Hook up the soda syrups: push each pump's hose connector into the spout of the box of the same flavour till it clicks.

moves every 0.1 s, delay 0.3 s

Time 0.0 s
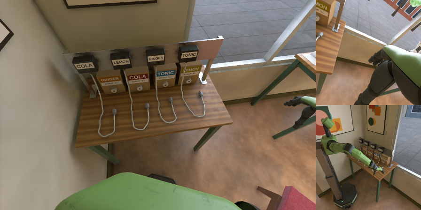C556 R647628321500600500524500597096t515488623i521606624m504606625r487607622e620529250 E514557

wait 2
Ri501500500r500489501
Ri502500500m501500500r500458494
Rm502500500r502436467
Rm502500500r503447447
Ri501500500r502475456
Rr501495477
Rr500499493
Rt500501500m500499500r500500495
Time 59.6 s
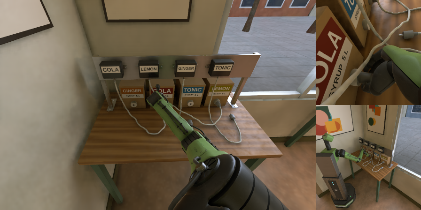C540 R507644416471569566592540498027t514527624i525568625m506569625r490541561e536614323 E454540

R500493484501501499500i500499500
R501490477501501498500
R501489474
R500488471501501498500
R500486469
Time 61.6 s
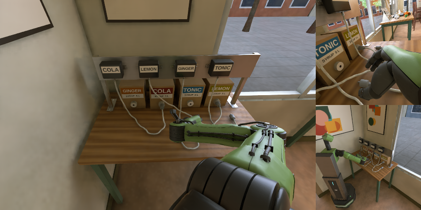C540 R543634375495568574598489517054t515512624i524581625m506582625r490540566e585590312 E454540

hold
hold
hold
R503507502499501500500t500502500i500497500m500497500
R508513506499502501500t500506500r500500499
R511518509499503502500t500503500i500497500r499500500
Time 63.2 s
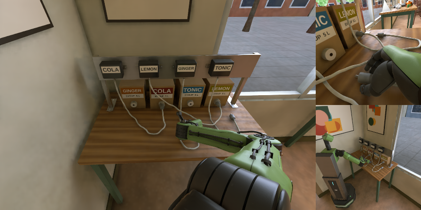C540 R550653387492573568599496516034t516523624i524572625m506572625r490540566e584598308 E454540

R500502500t500503500i500496500m500496500
R500502500500500500500t500504500i500494500m500495500
R500502500t500507499i500496499m500497499
Rt501516495i499492497m500493497r500500497
Rt502526491i498488496m499489495
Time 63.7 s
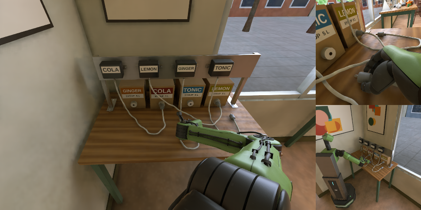C540 R550653387491573568599497516025t515527624i524567626m506567626r490540566e584599307 E454540

R499501500500500500500r500500497
Rt502525491i498486496m499488495r500500497
hold
Rr500500497
Rr500501497
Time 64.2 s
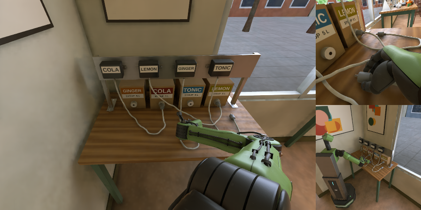C540 R550653387491573568599497516021t515529624i524565625m506565625r490540563e584599307 E454540

hold
R500499498r500501497
R501493493501500499500
R501485489503501497500
R501474488504502495500t503525491r500501499
R500465490506502493500
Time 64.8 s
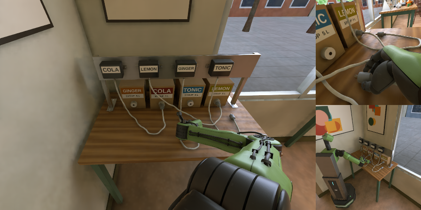C540 R550653387491573568599497516021t515529624i525565625m506565625r490541558e584599307 E454540

R500459497507503492500
R500456505508504491500
R500456508508503492500
R500460508508503492500
R501469506506502494500
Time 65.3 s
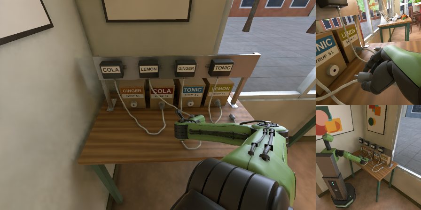C540 R551636383502566575598484511021t515529624i525565625m506565625r490542556e586588312 E454540

R501478504504502496500
R500489502502501498500
R500496500501500499500
hold
hold
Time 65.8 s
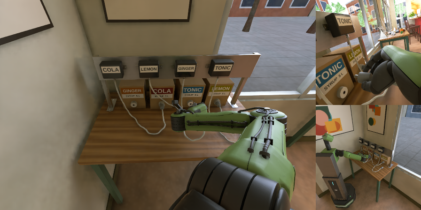C540 R551619386512556582596473504021t515529624i525565625m506565625r490542556e585580319 E454540

Rt504525491r500501499
B500500501
B500500508
B500500520
B500500536
R498499501 B500500549
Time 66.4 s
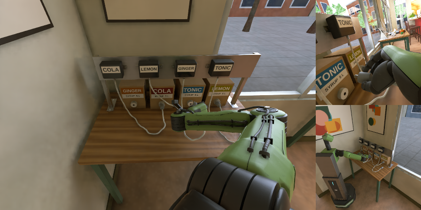C540 R551618386512556582596472504021t515529624i525565625m506565625r490543555e585579319 E454540

B500500560
R498500500 B500500567
B500500573
R498499499500500500500 B500500574
B500500571
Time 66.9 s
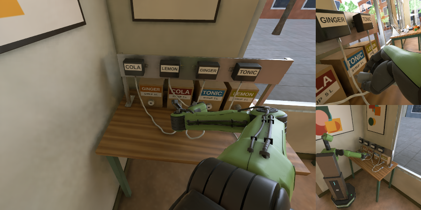C540 R551618386512556582596472505021t515529624i525565625m506565625r490543555e584579319 E454540

B500500566
R500500500 B500500558
B500500548
B500500535
R501500499 B500500521
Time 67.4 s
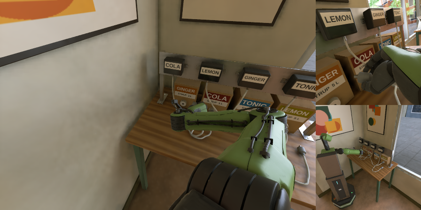C540 R551618386512556582596472505021t515529624i525565625m506565625r490543555e587579317 E454540

Rt506525491i497486495
R501500499
hold
hold
R499500500
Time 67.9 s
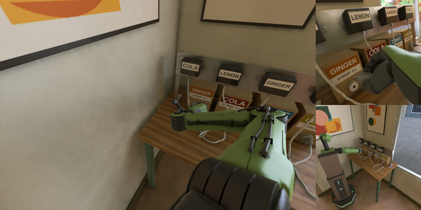C540 R551618386512556582596472504021t514529624i525564625m506565625r490543555e585579319 E454540

hold
hold
hold
R500503501499502502500
R500507503498504505500
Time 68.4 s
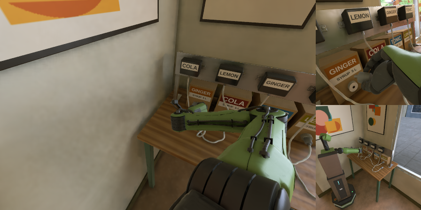C540 R551618386512556582596472505021t515529624i524565625m506565625r490543555e584579319 E454540

R501510505498506507500
R501512506498508508500
R500514507498509509500
R500514507498509509500
R500514507499509509500
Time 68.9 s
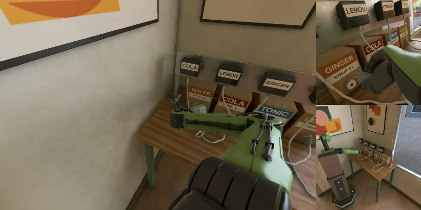C540 R552622388514559580598479498021t515529624i524565625m506565625r490543555e583585318 E454540

R500514506499510509500
R500515506499510508500
R501515507499510508500
R501515507499511508500
R500514507499511507500
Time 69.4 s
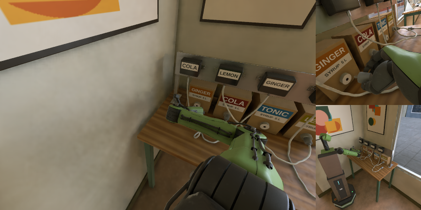C540 R552630391518564575598495481021t515529624i524565625m506565625r490543555e576598316 E454540

R501514509499510507500
R503513511498510506500
R506512516497509505500t503525491i498486496m500487495
R509511521497507505500
R509508520498504504500
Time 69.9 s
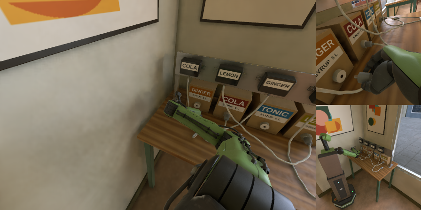C540 R553638396524568570592507462021t515529624i524565625m506565625r490543555e567606317 E454540

R507504516498502502500
R504501508
R501500502
R500500500501500500500
hold
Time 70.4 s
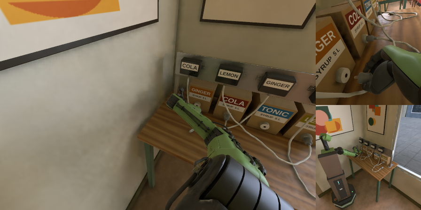C540 R558643404525573564588511453021t513529624i525564625m507565625r490543555e558607322 E454540

hold
hold
hold
hold
hold
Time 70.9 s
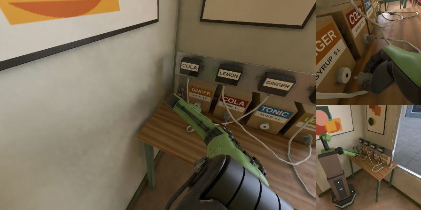C540 R558643405525572564588511454021t512529624i525564625m507566625r490543555e558607322 E454540

hold
hold
hold
hold
hold
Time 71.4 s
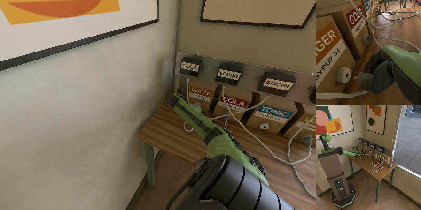C540 R558643405525572564588511453021t512529624i525564625m507566626r490543555e558607322 E454540

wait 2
R500500501500502501500t506530489i497484495m499484494
R501501503500503502500t506534486i496482493m499482492
R502501505500504502500
R502501505501504502500m499481491
R502501505501505503500t508534485
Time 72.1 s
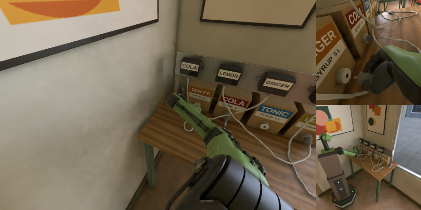C540 R558643406526573564587512452020t512529624i525564626m507566626r490543555e557607323 E454540

R502501505501504503500
R503500507501503502500
R505500509501502502500
R506499510501502502500
R505499510501501502500t508535485i497481493
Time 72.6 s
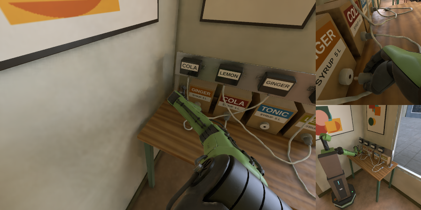C540 R560644409527573563583516446020t510530624i524563625m508566626r490543555e554606325 E454540

R504499511501500502500t507528490i498485495m498484494
R502499513502499503500t507527490
R503500514502499503500t508530488i497483494m498483493
R503500514502499503500t508533487i497482494m498481492
R502500513502499502500t509534485i497481493m498480491
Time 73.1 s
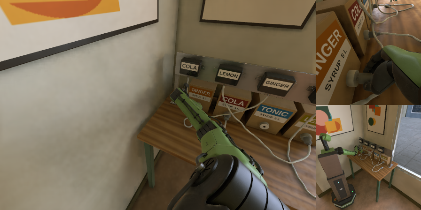C540 R562644414526573563581520444020t510530624i524564625m508566626r490543555e551604329 E454540

R501501510t509534486i497480493
hold
hold
R500501505501499500500
R499501502500499499500
R499501499500498498500
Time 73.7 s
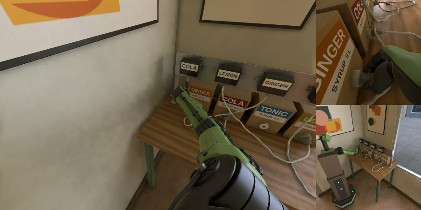C540 R563644417524573564580523444020t508531623i523564626m505567626r490543555e549603331 E454540

R498501497
R498501497499499499500
R497500498499500500500
hold
hold
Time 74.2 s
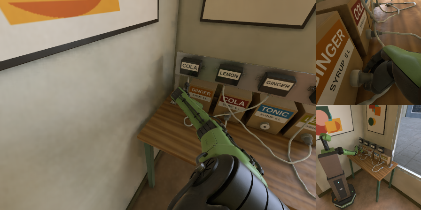C540 R563644415526572564581521445020t510530624i524564626m505566626r490543555e551603328 E454540

R499500501t507535485i497481493m500481492
R499500503500499501500t505527490i498486495m500485494
R499501502t502510498i499495499m500495499
R498501500500500500500t501499500i500501500m500501500
Rt501498500i500502500m500502500
Rt501497500i500503500m500503500
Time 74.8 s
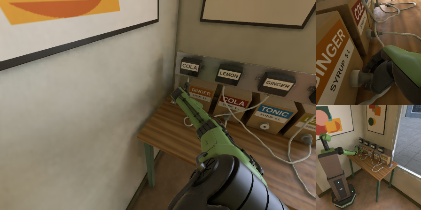C540 R563644415525573564581521445020t509530624i524564626m505567626r490543555e551603329 E454540

Rt501496500i500503500m500503500
R499499499t503488500i500511499m500511499r500498504
R495496492501499498500t503485500i499517499m501513499r500497506
R492493484502499496500t503488500i500512499m501509499r500498508
R489490478503498495500t502494500i500505500
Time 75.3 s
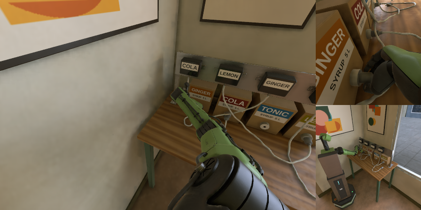C540 R563644415525573564581521445027t510527624i524568626m505570627r490543555e551603329 E454540

R488488475503497495500t502498500r500500505
R488488472502495494500
R490488472502493493500
R494490475501490492500
R497493478500488492500
